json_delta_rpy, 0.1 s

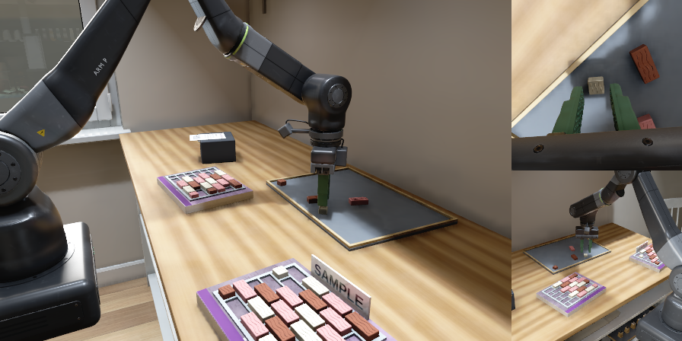R 646 -74 44, 1 0 -100, 65 76 1, 28. Base. Camera 191 -702 370, 40 86 -32, 90 -43 -2

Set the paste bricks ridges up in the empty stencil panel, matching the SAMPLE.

{"arm": {"position": {"x": -0.3, "y": 0.0, "z": -1.9}}}
